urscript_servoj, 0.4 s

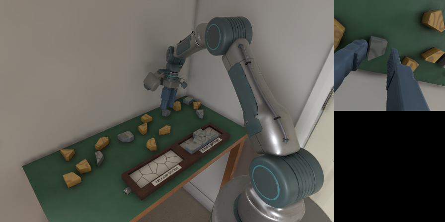R joints 35 46 78 16 66 -38, 574 -306 58, 2 29 -96, 8 95 29, 41. Torso joints 74. Base. Camera 98 476 643, 42 -72 -55, -84 -53 5
servoj([0.6119, 0.8025, 1.3544, 0.2769, 1.1511, -0.6671])
rq_move(140)
set_torso([0.074])
set_base([0.000, 0.000, 0.0000])

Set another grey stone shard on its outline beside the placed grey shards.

servoj([0.6125, 0.8128, 1.3401, 0.2823, 1.1552, -0.6709])
set_base([0.000, 0.000, 0.0001])
